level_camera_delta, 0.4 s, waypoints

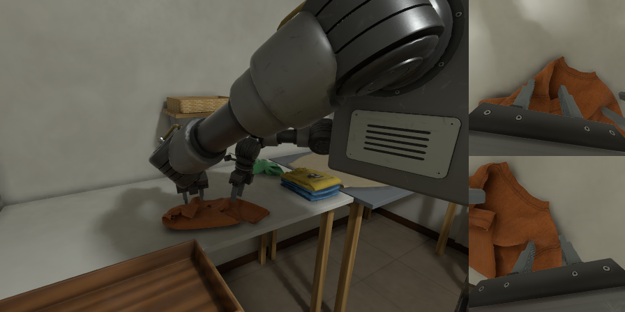R 10 436 879, -20 97 11, 46 0 89, 48. L -153 429 839, -3 92 40, 96 -9 27, 47. Base. Camera 1234, 0 29 96, 100 0 0

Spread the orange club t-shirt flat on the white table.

R500522500499501500500 L498522501500500501500 B500500500
